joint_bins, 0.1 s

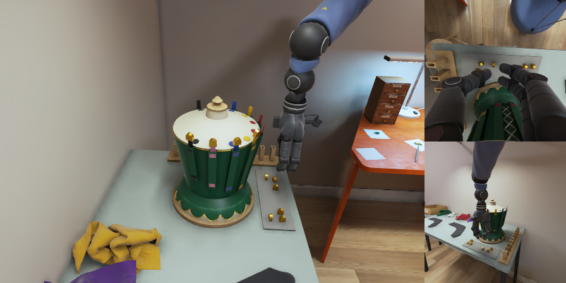R joints 108 29 -120 122 -64 3 54, 618 -100 119, -1 1 -100, -57 82 1, 14, tips 0 -19 177, 15 17 178, -15 17 178. Torso joints 718. Base. Camera 371 604 619, 51 -69 -52, -79 -61 3

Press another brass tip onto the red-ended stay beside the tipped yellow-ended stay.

124 126 127 125 129 125 127 22 128 128 128 128 128 128 128 128 128 128 128 128 128
